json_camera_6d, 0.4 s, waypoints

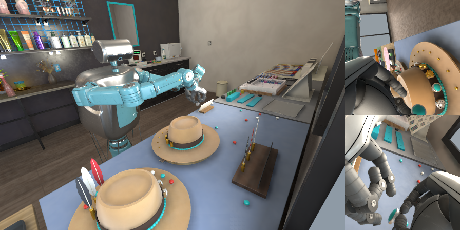R 153 -69 937, -1 81 59, 95 -17 26, 0, tips 18 39 106, 18 59 108, 6 45 63. L 139 -99 960, 32 88 -37, 93 -21 31, 20, tips 15 -22 124, 16 -71 125, 7 -44 74. Base. Camera 1320, -6 -90 -44
{"right": {"position": [0.153, -0.069, 0.937], "rotation": [-0.309, -0.568, 0.763, 0.951, -0.172, 0.257], "gripper": 0.000, "thumb": [0.018, 0.039, 0.106], "index": [0.018, 0.059, 0.108], "middle": [0.006, 0.045, 0.063]}, "left": {"position": [0.139, -0.099, 0.960], "rotation": [-0.193, 0.437, 0.879, 0.929, -0.208, 0.307], "gripper": 0.020, "thumb": [0.015, -0.022, 0.124], "index": [0.016, -0.071, 0.125], "middle": [0.007, -0.044, 0.074]}, "base": [0.000, 0.000, 0.000]}

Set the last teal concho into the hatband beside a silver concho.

{"right": {"position": [0.154, -0.069, 0.937], "rotation": [-0.309, -0.568, 0.763, 0.951, -0.172, 0.257], "gripper": 0.000, "thumb": [0.019, 0.045, 0.103], "index": [0.019, 0.054, 0.105], "middle": [0.006, 0.045, 0.063]}, "left": {"position": [0.150, -0.074, 0.949], "rotation": [-0.192, 0.405, 0.894, 0.933, -0.206, 0.294], "gripper": 0.021, "thumb": [0.015, -0.023, 0.124], "index": [0.015, -0.071, 0.125], "middle": [0.007, -0.044, 0.075]}, "base": [0.000, 0.000, 0.000]}
